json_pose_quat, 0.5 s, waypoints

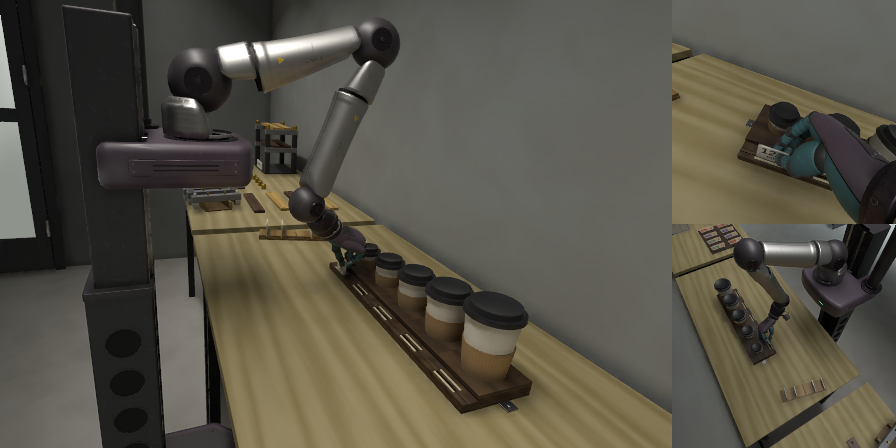R 398 4 48, 12 35 -93, 99 -8 10, 0, tips 15 41 124, 24 53 126, 5 54 125, -10 43 56, -22 42 51. Base. Camera -17 -851 448, 39 87 -30, 92 -39 7
{"arm": {"position": [0.398, 0.004, 0.048], "rotation": [0.091, -0.716, -0.672, -0.168], "gripper": 0.000, "thumb": [0.015, 0.041, 0.124], "index": [0.024, 0.053, 0.126], "middle": [0.005, 0.054, 0.125], "ring": [-0.010, 0.043, 0.056], "little": [-0.022, 0.042, 0.051]}, "base": [0.000, 0.000, 0.000]}

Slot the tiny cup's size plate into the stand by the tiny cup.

{"arm": {"position": [0.398, 0.005, 0.047], "rotation": [0.082, -0.717, -0.673, -0.162], "gripper": 0.010, "thumb": [0.015, 0.033, 0.124], "index": [0.024, 0.060, 0.125], "middle": [0.006, 0.061, 0.125], "ring": [-0.011, 0.042, 0.058], "little": [-0.022, 0.041, 0.053]}}
